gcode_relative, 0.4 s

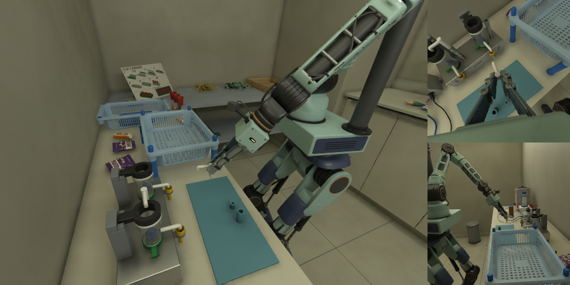R 430 196 170, 60 -16 -78, -24 -97 1, 13. Base. Camera 515 655 509, -15 -86 -49, -99 16 3

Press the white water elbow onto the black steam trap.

G91 G1 X34.0 Y-13.4 Z21.2 A0.0 B-0.8 C21.4 S0.0
